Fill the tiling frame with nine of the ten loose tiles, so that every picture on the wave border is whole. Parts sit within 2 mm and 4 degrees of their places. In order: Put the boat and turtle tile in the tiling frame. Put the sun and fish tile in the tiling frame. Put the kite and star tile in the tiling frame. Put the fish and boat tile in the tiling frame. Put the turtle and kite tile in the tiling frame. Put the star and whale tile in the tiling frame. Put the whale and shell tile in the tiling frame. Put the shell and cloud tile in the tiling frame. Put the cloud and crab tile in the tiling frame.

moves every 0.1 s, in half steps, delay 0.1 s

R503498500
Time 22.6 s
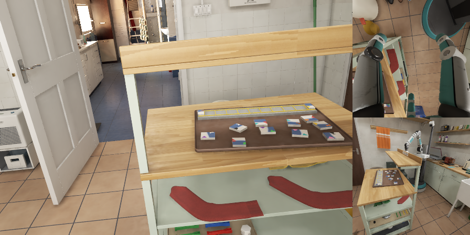C522 R683569402500600500415500448158t500410647i585472647m553573647r447573647l415472647e717444329

B501501501
B505503504
B510505507
R498500499 B514508511
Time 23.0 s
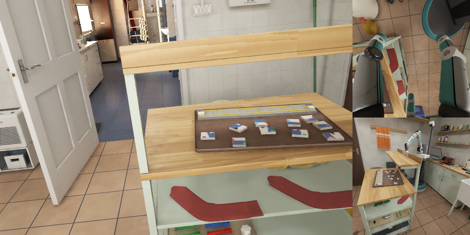C522 R682569402500600500415500447158t500410647i585472647m553573647r447573647l415472647e716444329

B519511514
B523514518
B527516521
B531518525
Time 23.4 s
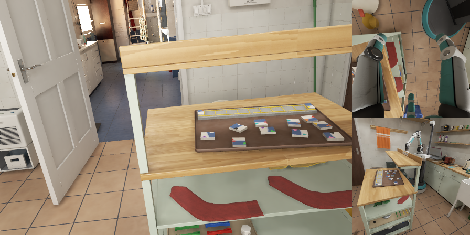C522 R667569404500600500418500443158t500410647i585472647m553573647r447573647l415472647e706444332

B535520528
B539523530
B542525532
B544527535
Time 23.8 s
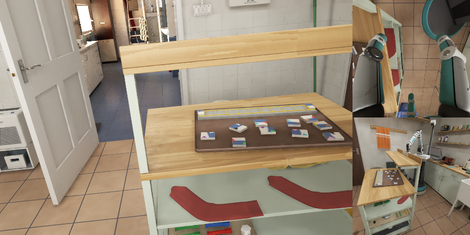C522 R641569406500600500423500437158t500410647i585472647m553573647r447573647l415472647e687444338

B546528537
B549530539
B551531540
B552532541
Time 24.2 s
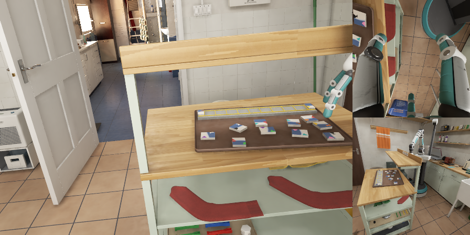C522 R600569404500600500432500427158t500410647i585472647m553573647r447573647l415472647e652444342

B553532542
B554533543
B554533543
B554533543
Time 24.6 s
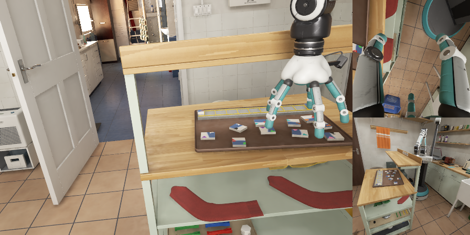C522 R566569398500600500440500420158t500410647i585472647m553573647r447573647l415472647e629444343

B553533542
B553532541
B551531541
B549530540
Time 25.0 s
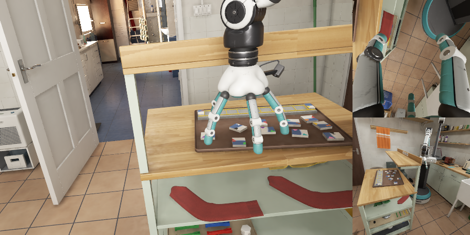C522 R528569387500600500451500413158t500410647i585472647m553573647r447573647l415472647e597444340

B547529537
B545527535
B542525533
B539523531
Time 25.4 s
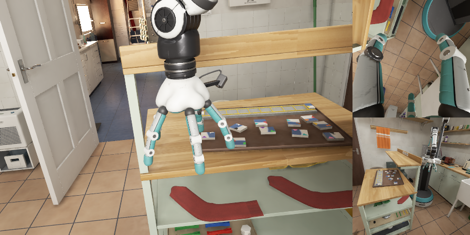C522 R493569371500600500462500407158t500410647i585472647m553573647r447573647l415472647e564443333

B536522528
B533519526
B529517523
R503498503 B524514519
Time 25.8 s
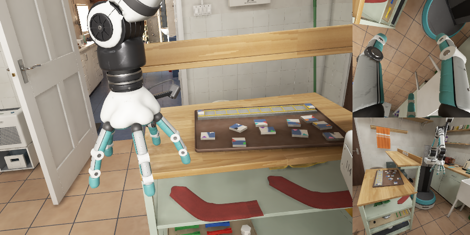C522 R474569360500600500469500405158t500410647i585472647m553573647r447573647l415472647e550443328

B519511515
B515509512
B511506509
B506503505
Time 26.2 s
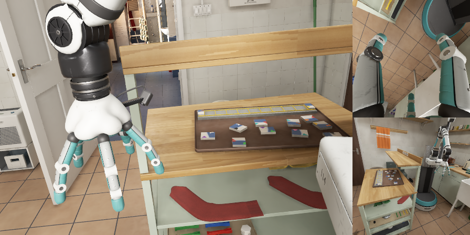C522 R462569353500600500474500404158t500410647i585472647m553573647r447573647l415472647e537443323

B503501501
B504501497
B509502493
B516503489
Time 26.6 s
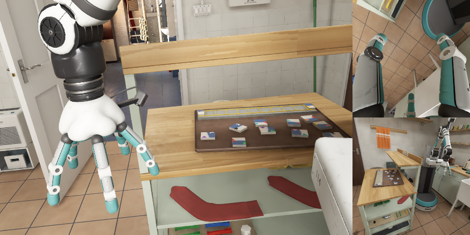C522 R461568353500600500473500404158t500410647i585472647m553573647r447573647l415472647e536443323

B522504486
B527504483
B531505479
B535506476
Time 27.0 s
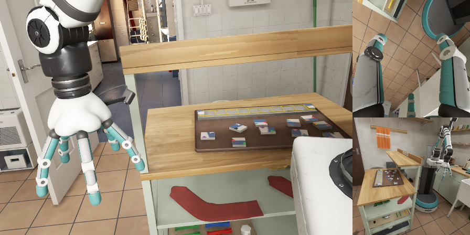C522 R453569360500600500469500405158t500410647i585472647m553573647r447573647l415472647e528444325

B539507473
B543507471
B547507469
B550507467
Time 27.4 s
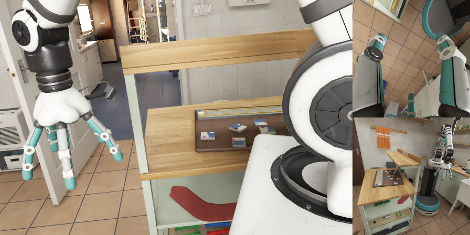C522 R440569372500600500461500408158t500410647i585472647m553573647r447573647l415472647e512444332

B552508465
B553508464
B554508464
B554508463
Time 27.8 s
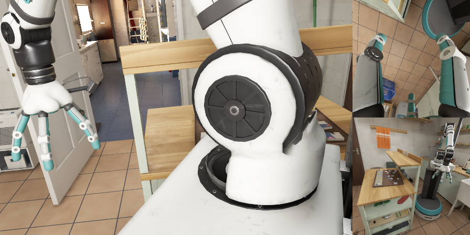C522 R425569391500600500451500413158t500410647i585472647m553573647r447573647l415472647e493444342

B554508463
B553508464
B552508466
B550508467
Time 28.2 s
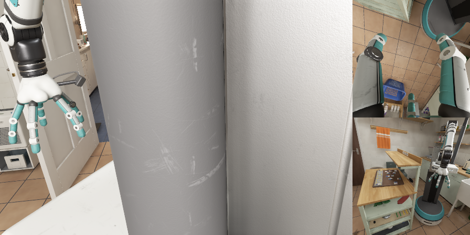C522 R412569411500600500442500419158t500410647i585472647m553573647r447573647l415472647e474444355

B547507468
B544506470
B540506473
B536506476
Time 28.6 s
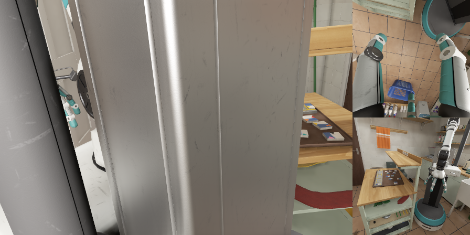C522 R402569429500600500435500424158t500410647i585472647m553573647r447573647l415472647e459443368

B532506478
B527505481
B521504485
B516502489
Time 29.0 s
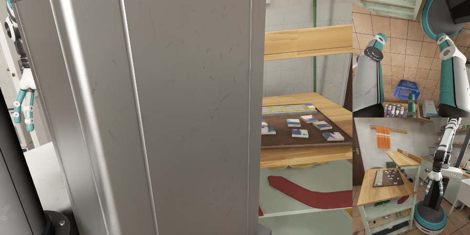C522 R397569442500600500430500429158t500410647i585472647m553573647r447573647l415472647e449443378

B511502493
B505501497
hold
hold
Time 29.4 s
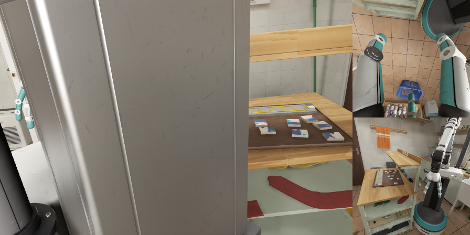C522 R396569446500600500429500430158t500410647i585472647m553573647r447573647l415472647e445443382

hold
hold
hold
B501501499
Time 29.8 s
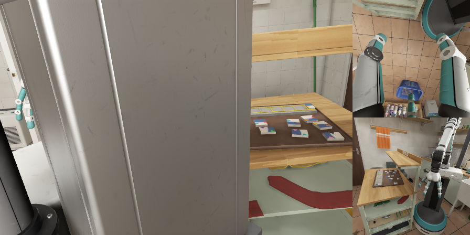C522 R396569445500600500429500430158t500410647i585472647m553573647r447573647l415472647e445444382

B503503495
B506507491
B509510486
B511513482
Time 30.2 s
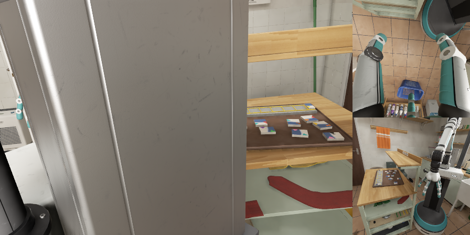C522 R396569447500600500427500431158t500410647i585472647m553573647r447573647l415472647e444444382

B514516478
B517520474
B519522470
B522525465
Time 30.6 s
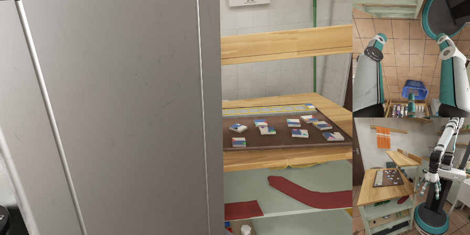C522 R393569452500600500423500437158t500410647i585472647m553573647r447573647l415472647e437444384

B525527461
B527530458
B529532455
B532535451
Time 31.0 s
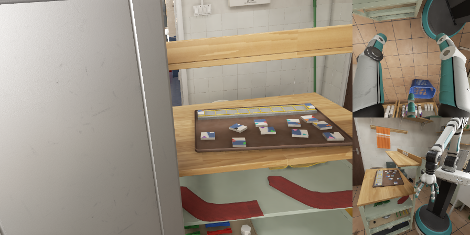C522 R390569461500600500415500447158t500410647i585472647m553573647r447573647l415472647e426444388

B535537447
B537539444
B538541441
B540543438
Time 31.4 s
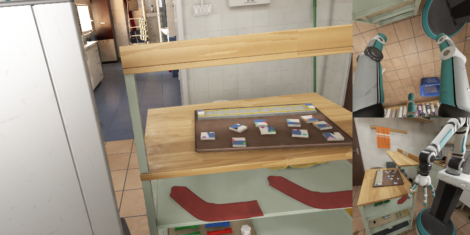C522 R388569474500600500408500461158t500410647i585472647m553573647r447573647l415472647e412444395

B542545436
B544547434
B546548431
B547549429
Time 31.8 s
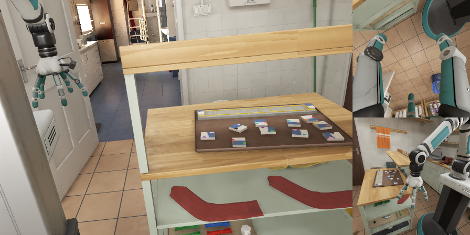C522 R388569491500600500401500483158t500410647i585472647m553573647r447573647l415472647e393444411

B548550427
B549551426
B551552424
B551553423
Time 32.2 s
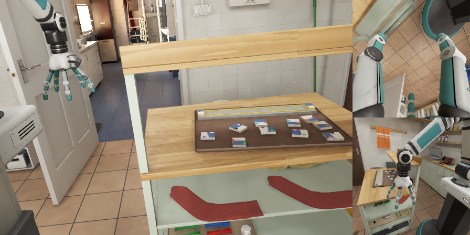C522 R392569506500600500400500502158t500410647i585472647m553573647r447573647l415472647e382444424

B552554423
B552554422
B552554421
B552554421
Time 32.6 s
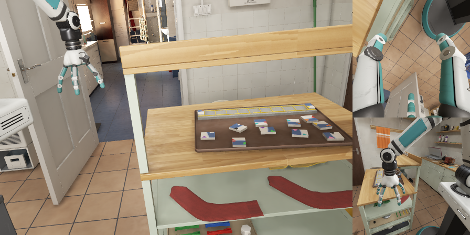C522 R401569525500600500404500529158t500410647i585472647m553573647r447573647l415472647e369444451

B553554422
B552553423
B551553423
B551553423
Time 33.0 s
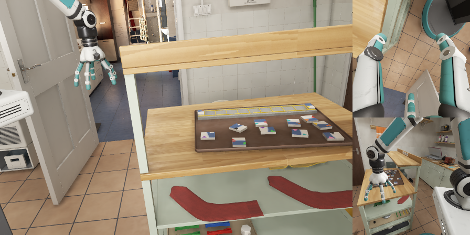C522 R413569539500600500414500551158t500410647i585472647m553573647r447573647l415472647e365444475

B550552424
B549551426
B548550428
B547549430
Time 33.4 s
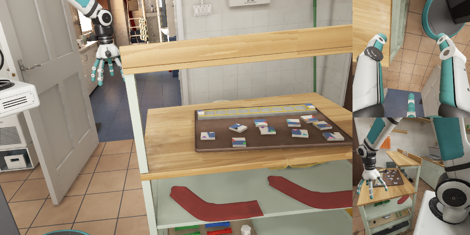C522 R426569548500600500426500567158t500410647i585472647m553573647r447573647l415472647e365444492

B545547432
B544546434
B542544436
B540543439
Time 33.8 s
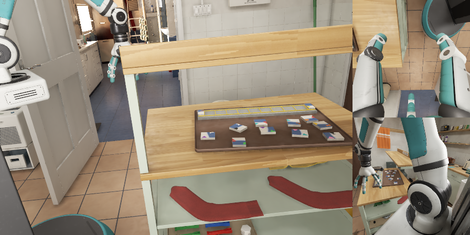C522 R441569555500600500441500581158t500410647i585472647m553573647r447573647l415472647e370444513

B538541442
B536539445
B534536448
B531534451
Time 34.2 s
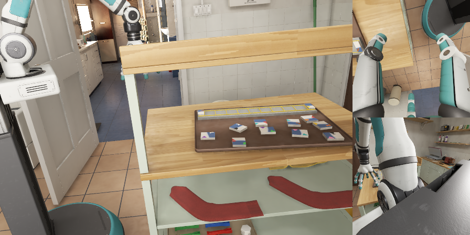C522 R456569559500600500458500591158t500410647i585472647m553573647r447573647l415472647e380444533

B529532455
B526529459
B524527462
B522524466
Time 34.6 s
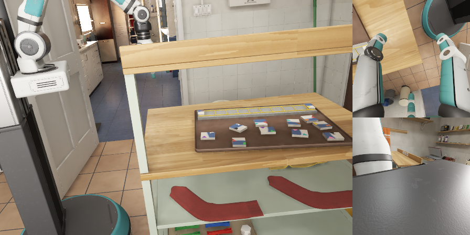C522 R465569559500600500468500595158t500410647i585472647m553573647r447573647l415472647e385444542

B519521470
B516518475
B513516479
B511513483
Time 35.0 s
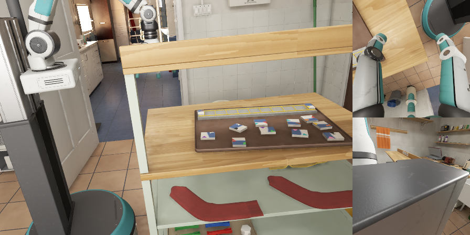C522 R472569559500600500477500597158t500410647i585472647m553573647r447573647l415472647e391444549

B508509487
B505506492
B502503496
B500503496
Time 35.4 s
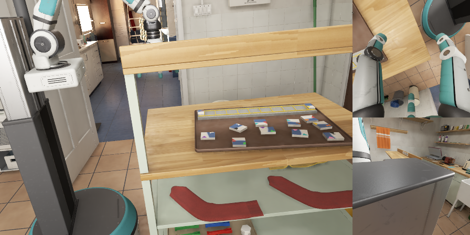C522 R475569559500600500480500598158t500410647i585472647m553573647r447573647l415472647e394443552

B500508491
B501516483
B502525475
B502532467
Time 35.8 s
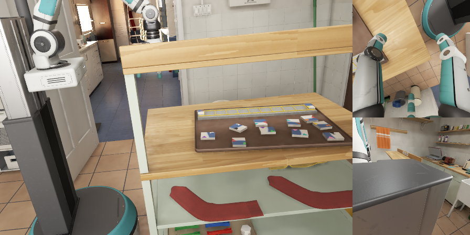C522 R474569558500600500484500599158t500410647i585472647m553573647r447573647l415472647e394444554

B502539460
B503545454
B504550448
B505555442
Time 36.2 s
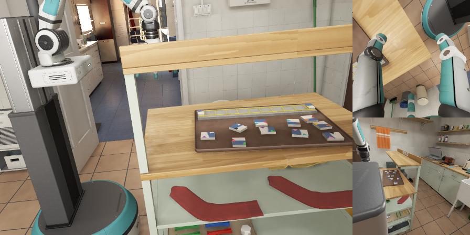C522 R473569560500600500497500600158t500410647i585472647m553573647r447573647l415472647e393444565

B505559438
B505563434
B506565432
B506567430
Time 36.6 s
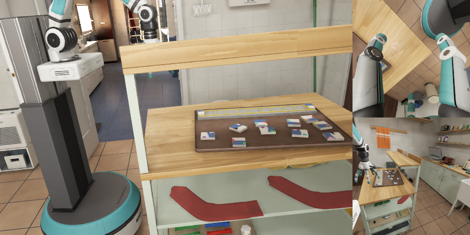C522 R471569561500600500516500599158t500410647i585472647m553573647r447573647l415472647e393444581

B506567429
B506567429
B506566431
B506564433
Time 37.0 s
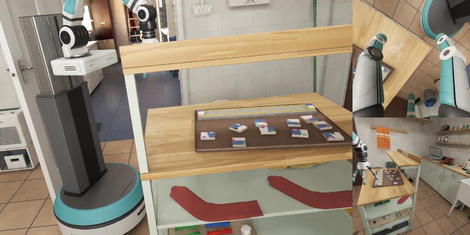C522 R469569564500600500537500593158t500410647i585472647m553573647r447573647l415472647e398444600

B506561436
B505557440
B504553445
B503547451
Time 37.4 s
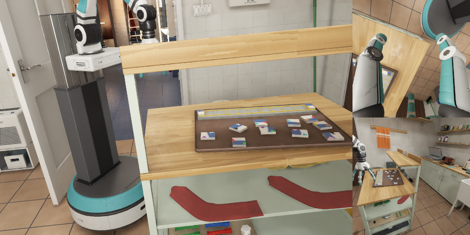C522 R469569566500600500554500584158t500410647i585472647m553573647r447573647l415472647e405444615

B503541457
B502535463
B502528471
B501520479
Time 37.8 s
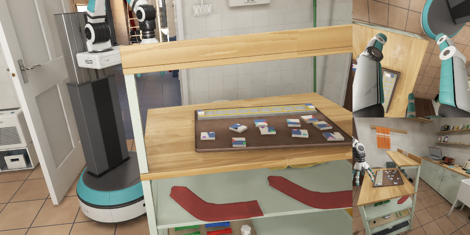C522 R468569568500600500564500577158t500410647i585472647m553573647r447573647l415472647e412444625

B500512487
hold
hold
hold
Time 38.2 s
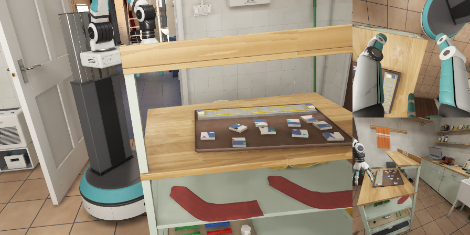C522 R468569568500600500566500575158t500410647i585472647m553573647r447573647l415472647e414444628

hold
hold
hold
hold
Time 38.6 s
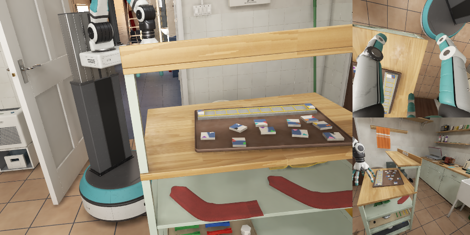C522 R468569568500600500566500575158t500410647i585472647m553573647r447573647l415472647e414444628

hold
B500501499
B501505497
B502510494
B503516490
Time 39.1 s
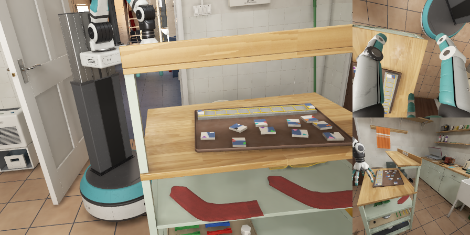C522 R468569568500600500567500574158t500410647i585472647m553573647r447573647l415472647e415444628

B505522487
B506527484
B507531480
B508536477
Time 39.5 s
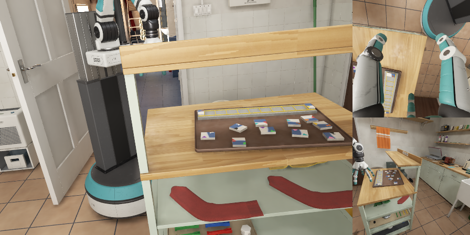C522 R472569571500600500570500572158t500410647i585472647m553573647r447573647l415472647e421444632

B509541475
B510545472
B511549469
B512553467
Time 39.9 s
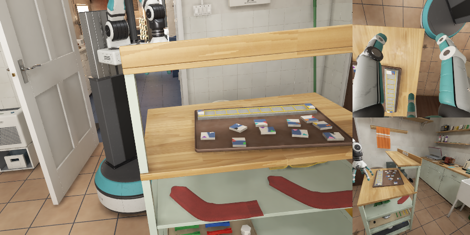C522 R480569574500600500575500566158t500410647i585472647m553573647r447573647l415472647e433444640

B513557465
B514560462
B515563460
B515565459
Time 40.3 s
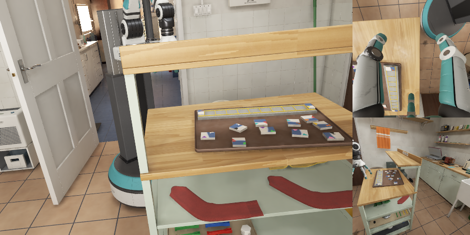C522 R491569579500600500582500557158t500410647i585472647m553573647r447573647l415472647e451444649

B516567458
B516568457
B517570456
B517571456
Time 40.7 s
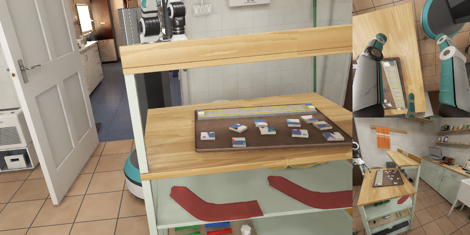C522 R504569582500600500589500546158t500410647i585472647m553573647r447573647l415472647e473444656

B517572455
B517572455
B517571455
B517570456
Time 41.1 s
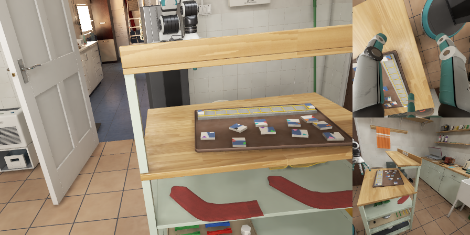C522 R519569583500600500594500533158t500410647i585472647m553573647r447573647l415472647e498444661

B517570456
B516568457
B515566459
B515564460
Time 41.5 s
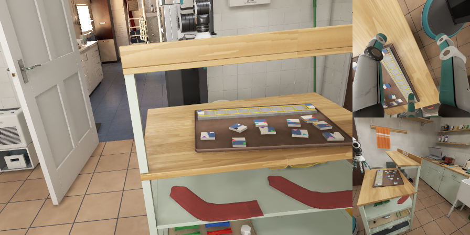C522 R535569583500600500598500519158t500410647i585472647m553573647r447573647l415472647e529444663

B515561462
B514558464
B512555466
B511551467
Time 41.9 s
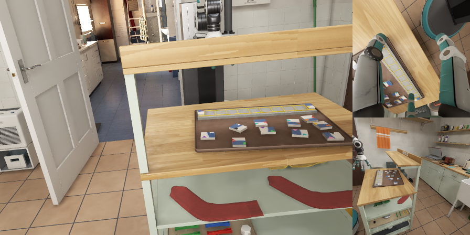C522 R546569581500600500600500509158t500410647i585472647m553573647r447573647l415472647e545444662

B510547470
B510543473
B509538476
B507534479
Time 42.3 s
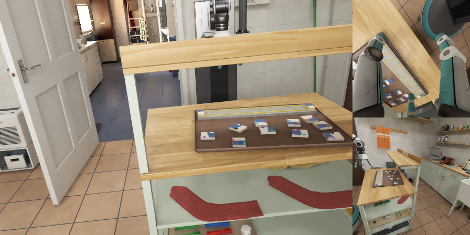C522 R554569579500600500600500500158t500410647i585472647m553573647r447573647l415472647e562444659

B506529482
B505524485
B504518489
B502513492
